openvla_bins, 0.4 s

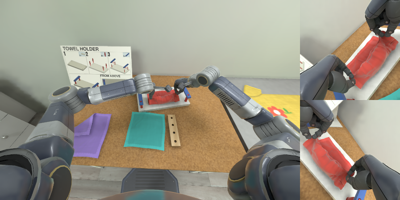R 177 -44 636, 0 63 78, -43 -70 57, 0, tips 16 48 122, 16 64 125, 6 45 63, -10 43 56, -22 42 51. L 7 -21 625, 0 62 79, -15 78 -61, 0, tips 15 -38 124, 16 -53 125, 6 -45 63, -10 -43 56, -22 -42 51. Base. Head 0 52. Camera 1374, 0 -62 -79

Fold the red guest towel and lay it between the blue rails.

121 104 163 128 128 128 0 128 128 128 128 128 128 128 128 128 128 128 128 128 128 128 121 103 162 128 127 127 0 128 128 128 128 128 128 128 128 128 128 128 128 128 128 128 128 128 128 128 128
